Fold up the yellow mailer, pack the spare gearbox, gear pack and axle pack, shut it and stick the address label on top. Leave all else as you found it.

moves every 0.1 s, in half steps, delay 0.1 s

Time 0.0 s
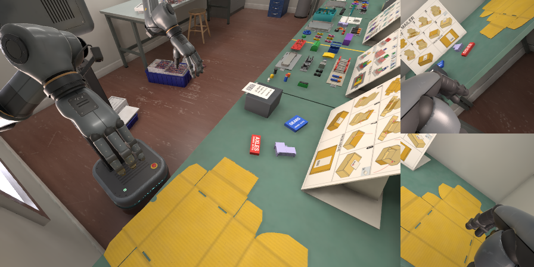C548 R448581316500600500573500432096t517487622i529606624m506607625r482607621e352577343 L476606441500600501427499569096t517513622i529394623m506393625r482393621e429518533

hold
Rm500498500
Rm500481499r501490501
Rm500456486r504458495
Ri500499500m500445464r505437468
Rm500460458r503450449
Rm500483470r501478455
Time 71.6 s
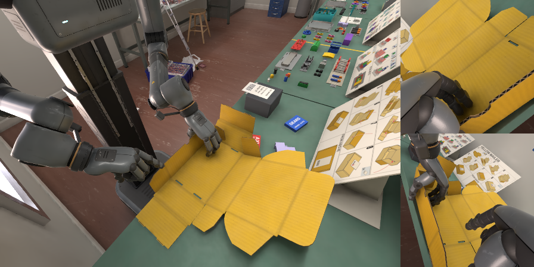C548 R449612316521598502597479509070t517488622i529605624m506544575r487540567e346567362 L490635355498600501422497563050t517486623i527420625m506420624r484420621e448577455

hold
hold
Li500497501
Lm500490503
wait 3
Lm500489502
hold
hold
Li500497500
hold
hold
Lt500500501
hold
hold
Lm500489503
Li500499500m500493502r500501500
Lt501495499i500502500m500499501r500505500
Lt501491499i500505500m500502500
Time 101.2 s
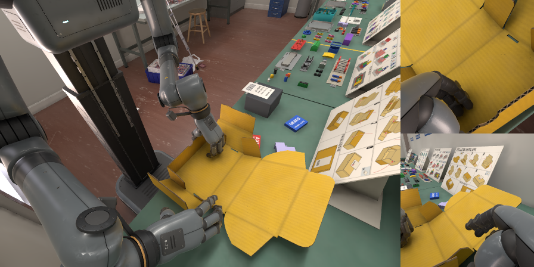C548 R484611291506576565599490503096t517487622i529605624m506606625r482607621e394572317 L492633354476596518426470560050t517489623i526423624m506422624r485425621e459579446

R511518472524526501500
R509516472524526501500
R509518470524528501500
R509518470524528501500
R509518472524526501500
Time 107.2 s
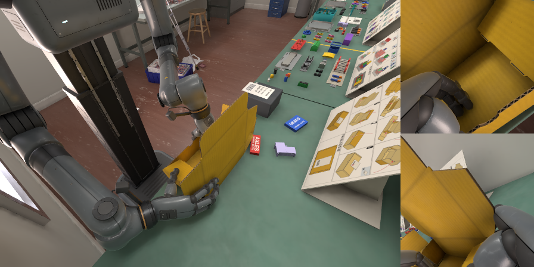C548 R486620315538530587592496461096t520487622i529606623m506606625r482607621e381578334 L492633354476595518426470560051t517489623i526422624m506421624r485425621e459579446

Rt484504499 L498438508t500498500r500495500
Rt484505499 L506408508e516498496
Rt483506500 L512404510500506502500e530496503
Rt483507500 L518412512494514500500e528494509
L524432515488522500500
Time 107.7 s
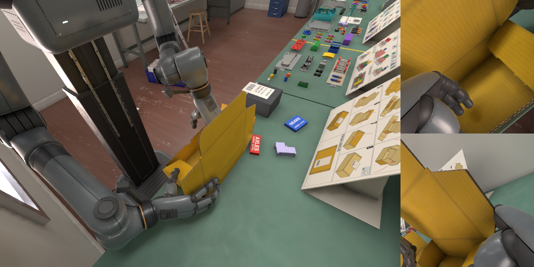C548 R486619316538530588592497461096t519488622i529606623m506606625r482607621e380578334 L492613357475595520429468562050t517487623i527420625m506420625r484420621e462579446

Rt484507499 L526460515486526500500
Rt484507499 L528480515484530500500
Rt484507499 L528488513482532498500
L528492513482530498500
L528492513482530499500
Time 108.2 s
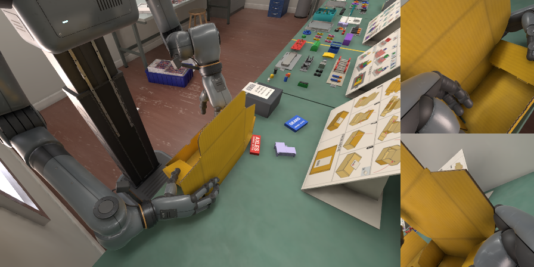C548 R486620316538530588592497461096t519490622i529606624m506606625r482607621e380578334 L499604360481597511448480583050t517487623i527420625m506420625r484420621e466576455

Rt484504498 L526494513482530499500
L528494513482530498500
L528494513482530498500
Ri500501500 L528494513482530499500
L528494513482530499500
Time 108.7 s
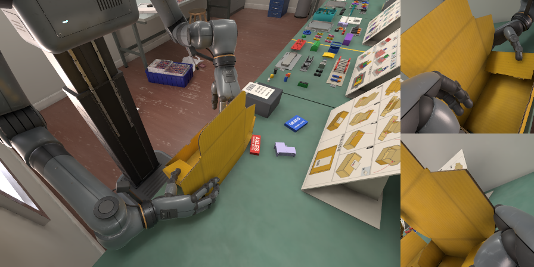C548 R486619316538530588592497461096t519491622i529605624m506606625r482607621e380578334 L506602364484599499475496597050t517487623i527420625m506420625r484420621e471572465

L528494513482530499500
L528494513482530498500
L528494513482532498500
L526494513482532499500
L526494511482530499500
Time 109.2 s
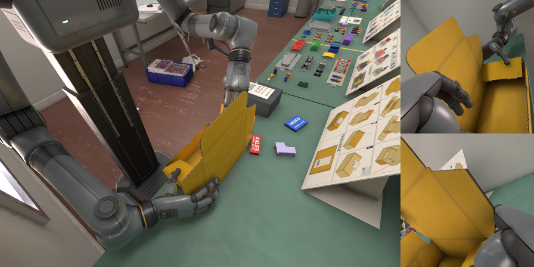C548 R486619316538530588592497461096t518491622i529606623m506606625r482607621e380578334 L514600368483598486507516598050t517487623i527420625m506420625r484420621e479565472

L528494513482530499500
L528494513482530499500
L528494513482530498500
L530494513482532498500
L532498515482532499500
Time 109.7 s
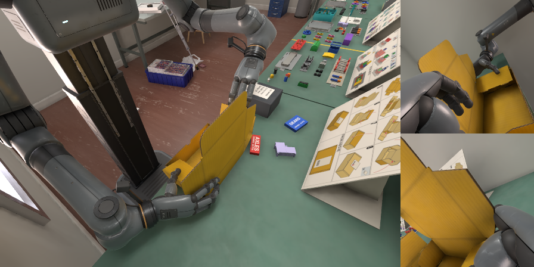C548 R486619316538530588592497461096t518491622i529606623m506606625r482607621e380578334 L521598371480595475533531589050t517487623i527420625m506420625r484420621e484563471

L532502517482530499500
L535510523480530499500
L541522533480528501500
L543542541482520503500
L539566545488508506500
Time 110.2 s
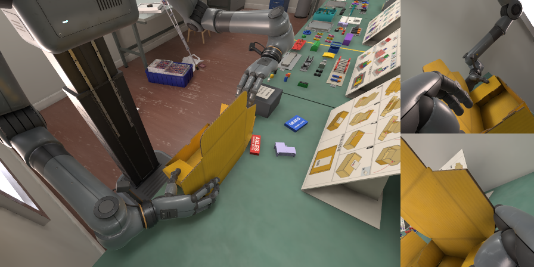C548 R486619316538530588592497461096t518491622i529607623m506606625r482607621e380578334 L530600378471589464555546570050t517487623i527420625m506420625r484420621e492562465

L523578531490502508500
L506580504492500508500
L483556476494500506500
L465520455496500504500
L457496447496500504500
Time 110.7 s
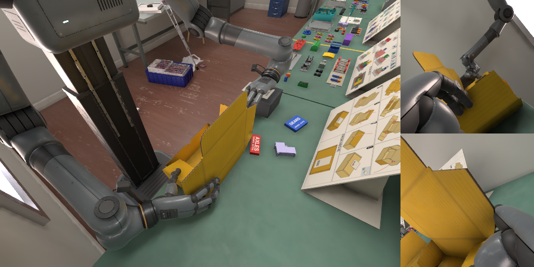C548 R486620316538530588592497461096t518491622i529607623m506606625r482607621e380578334 L531617379464583456553556564050t517487623i527420625m506420625r484420621e493564457

L456488445496500504500
L456490443494500506500
L460494443492500508500
L462506443488500510500
L466520445486500510500
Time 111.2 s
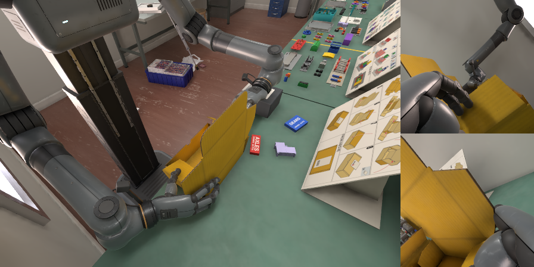C548 R486619316538530588592497461096t518491622i529607623m506606625r482607621e380578334 L517615362459577450549564559050t517487623i527420625m506420625r484420621e487570451

Ri500499501 L475532457494500506500
L485536474506500496500
L488528484516498488500
L490514488523498481500
L490510488527500477500
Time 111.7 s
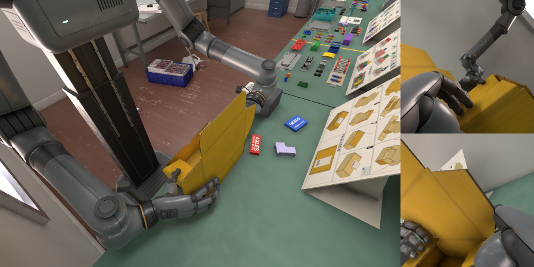C548 R486619316538530588592497461096t518491622i529605624m506606625r482607621e380578334 L513622356462580454551559562052t517488623i527420625m506420625r484420621e486571447

L490512488529500477500
R498514502 L490512488529500479500t500497501
L492514488527500479500t500496501
Ri500501500 L494510490518500485500t500494500e512494504
L496506494508500494500
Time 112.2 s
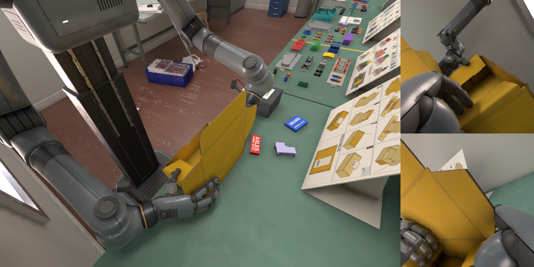C548 R486619316538530588592497461096t518491622i529606624m506606625r482607621e380578334 L512625354482596477561529574054t516490624i527420625m506420625r484420621e488570450

Lt501492500
Lt501492500
Lt501491500
Lt501491499
Lt501490499
L500502498t501490499i500501499
L500502498500500500500t501489499m500501499
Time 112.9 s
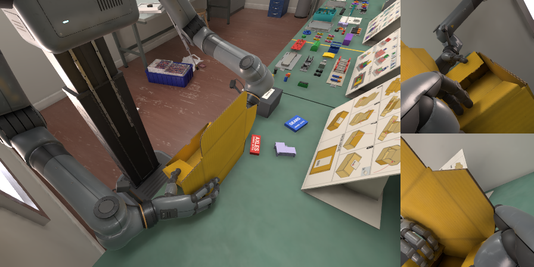C548 R486619316538530588592497461096t518491622i529606623m506606625r482607621e380578334 L512625354483596478561528574053t516489624i527420625m506420625r484420621e488570450

L498504500502498498500
L496504504504496496500
L498506504506498496500t502490500
L500508502506500496500
L500510502508500496500i500501501
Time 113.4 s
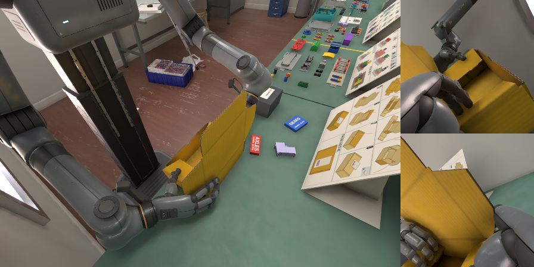C548 R486619316538530588592497461096t518491622i529606623m506606625r482607621e380578334 L512626355486597481561523576048t516485623i527420624m506420624r484420621e488569452

L500510502508500496500
L500510502506500496500t502495500m500501501
L500510502506500496500t502497500m500500501
L502510502508500496500
L504510502506500496500t501499500
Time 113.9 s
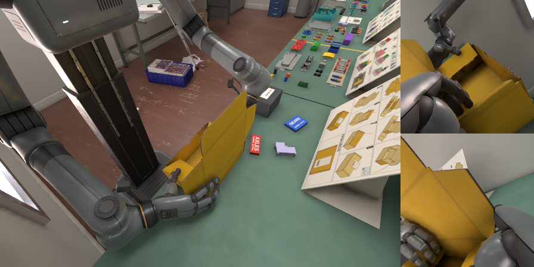C548 R486619316538530588592497462096t518491622i529606623m506606625r482607621e380578334 L512628356490599487562517577044t518482624i527421625m506420625r484420621e488569452

L504510504506500494500t500501500
L504510504506500494500t499503500
L504508502506498494500t499505500
L504508502508498496500t499504500i500499500
L506508502508500496500t499503500
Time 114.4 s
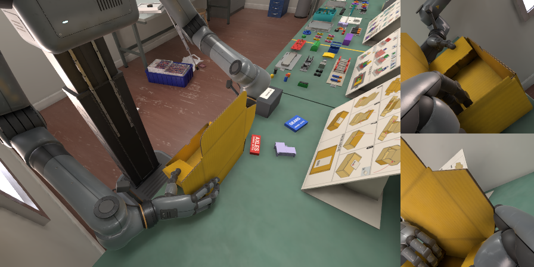C548 R486619316538530588592497462096t518491622i529606623m506606625r482607621e380578334 L513630357495600492562509578046t518484624i527421625m506420625r484420621e489569452

L506508502506500494500
L504508502506500494500i500501500
L504506502506500496500
L504504502504500496500
hold
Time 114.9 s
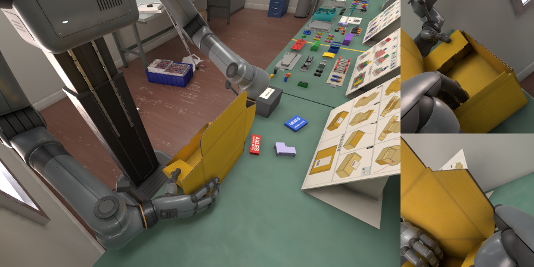C548 R486619316538530588592497462096t518491622i529606623m506606625r482607621e380578334 L514631358499600499562501578050t517486624i527419625m506420625r484420621e490569451

Lm500500499
Li500501499
hold
Li500502500m500501500
L502502498
hold
Lm500502501
Li500502500
hold
Li500502500m500501500
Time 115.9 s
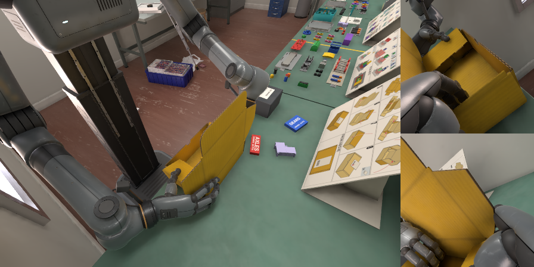C548 R486619316538530588592497462096t518491622i529606623m506606625r482607621e380578334 L514632358500600499562500578050t517486624i527420625m506420625r484420621e490569451

hold
hold
hold
hold
Lm500501499
hold
hold
hold
hold
hold
Li500502500
hold
hold
hold
Lm500500501
hold
hold
Lm500501500
hold
hold
hold
hold
Lm500501499
hold
Li500502499
hold
hold
Lm500501500
Li500502500
hold
Li500502501
hold
hold
hold
hold
Lm500501501
hold
hold
Lm500501500
hold
hold
Lm500501499
Li500502499
hold
hold
hold
Li500502500
hold
hold
hold
hold
Li500502501
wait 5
Li500501499
Lt500499500i500502499m500500501r500501500
L502500500500500502500t500493500i500501500r501507500
L500496498498498502500t500488500i500501500m500499500r501512500
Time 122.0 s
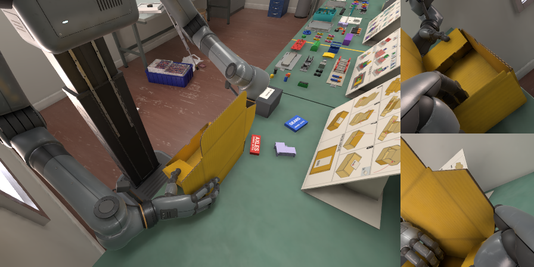C548 R486619316538530588592497462096t518491622i529606623m506606625r482607621e380578334 L514632358500600499562500578049t517486624i527420625m506420625r484420621e490569451

L500494498498498502500t500488500i500501500m500500499r501512500
L500494496496500504500t500489500r500498499
L500496496496500504500t500490500i500499500
L500498496t500491500i500501500r500499499
L498498494498500502500t501488496i499509499m500504500
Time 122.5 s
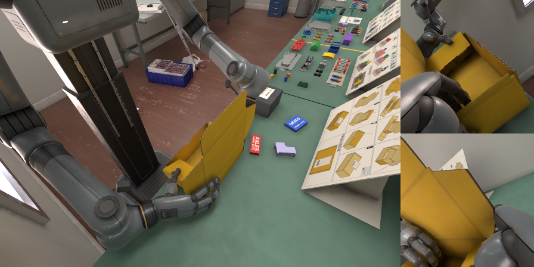C548 R486619316537530588592497462096t518491622i529606623m506606625r482607621e380578334 L513630358498600497561504579035t517472624i526421625m506420624r485424621e489569452

L498500492t503476490i499517497m500508499r500504500
L498504494t504468485i498520496m500510498r500505499
L496504492502500500500i499515497r500505499
L496502492502500498500t505469486i499517496m500507499r500504499
R498514500 L496502494502502498500r500503500
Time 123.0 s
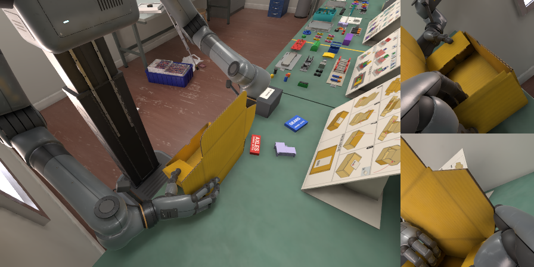C548 R486619316538530588592497462096t518491622i529606623m506606625r482607621e380578334 L514631358498600497561504579021t516466622i526429624m506428623r485429620e489569451

L496504494502502498500t505471487r500503500
L498504496504500498500r500503500
L498504496t505473488r500504499
Lt505475488m500505498
L496502496i499515496r500504499
